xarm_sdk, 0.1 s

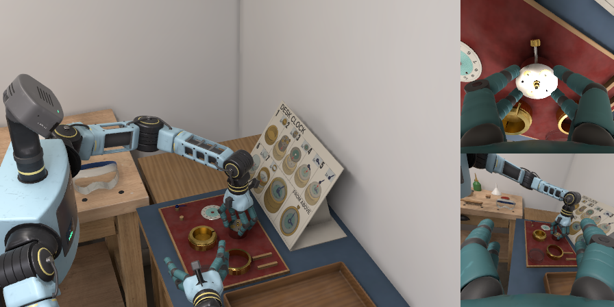R 429 -136 262, -13 99 -7, 97 14 22, 112, tips 19 -66 131, 19 66 131, -19 66 131, -19 -66 131. L 552 235 47, 0 0 -100, 69 -72 0, 42, tips 19 28 130, 19 -30 131, -19 -29 131, -19 27 131. Base. Camera 438 -1214 1277, 5 83 -56, 100 -6 0
right.set_servo_cartesian([429.0, -135.8, 262.1, 107.6, -76.8, 170.2])
right.set_gripper_position(850)
right.move_thumb(18.6, -65.8, 131.2)
right.move_index(18.6, 65.7, 131.2)
right.move_middle(-18.6, 65.7, 131.2)
right.move_ring(-18.6, -65.7, 131.2)
left.set_servo_cartesian([551.6, 234.7, 46.5, 179.9, 0.1, 43.8])
left.set_gripper_position(318)
left.move_thumb(19.0, 28.0, 130.4)
left.move_index(18.6, -30.0, 131.1)
left.move_middle(-18.6, -28.6, 130.7)
left.move_ring(-18.6, 27.3, 130.5)
base.move(0.0, 0.0, 0.0)

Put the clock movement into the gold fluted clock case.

right.set_servo_cartesian([428.8, -135.9, 262.1, 107.7, -76.7, 170.1])
left.set_servo_cartesian([551.1, 234.8, 51.6, 179.8, 0.1, 43.8])
left.set_gripper_position(208)
left.move_thumb(18.6, 13.2, 126.5)
left.move_index(18.6, -7.0, 124.8)
left.move_middle(-18.6, -8.0, 124.7)
left.move_ring(-18.6, 7.3, 124.6)
base.move(-0.1, -0.1, 0.0)
